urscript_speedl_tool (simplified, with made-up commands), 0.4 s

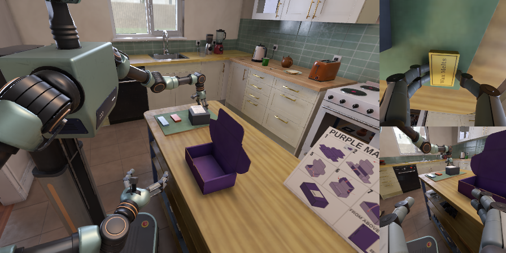R -137 497 472, 17 14 98, 99 0 -17, 112, tips 0 -65 145, 12 64 147, -12 64 147. L 108 592 1243, 16 98 8, -51 1 86, 45, tips 0 32 145, 12 -31 146, -12 -31 146. Base. Camera 1473, 1 52 85, 100 -3 0

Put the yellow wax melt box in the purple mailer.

right: speedl(in_tool([0.000, 0.000, 0.000, 0.00, 0.00, 0.00]), a=5)
right: rq_move(27)
right: set_thumb([0.000, 0.000, 0.000])
right: set_index([0.000, 0.000, 0.000])
right: set_middle([0.000, 0.000, 0.000])
left: speedl(in_tool([-0.019, -0.002, -0.096, 0.00, 0.00, 0.00]), a=5)
left: rq_move(193)
left: set_thumb([0.000, 0.000, 0.000])
left: set_index([0.000, 0.000, 0.000])
left: set_middle([0.000, 0.000, 0.000])
set_base([0.000, 0.000, 0.000])
